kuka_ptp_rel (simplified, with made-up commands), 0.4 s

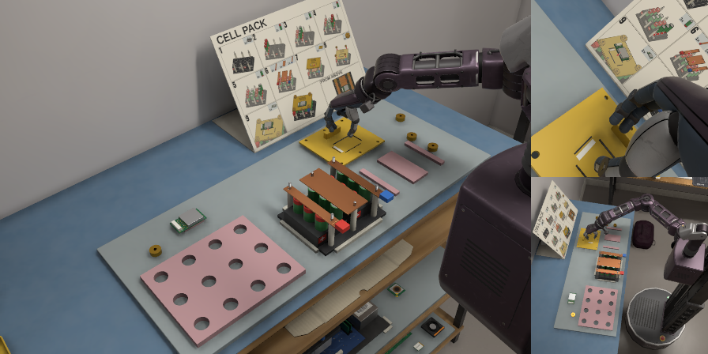R joints 87 43 -99 83 73 -45 28, 617 -163 943, 0 1 -100, 94 35 1, 33, tips 13 16 104, 20 62 105, 5 62 105, -8 33 56, -17 33 50. Torso joints 674. Base. Camera -198 542 1708, 66 -39 -65, -54 -84 -4

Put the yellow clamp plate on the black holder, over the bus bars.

PTP_REL {A1 -2.71, A2 -8.49, A3 1.27, A4 -17.69, A5 -0.16, A6 -0.55, A7 2.25}
GRIP(33.2)
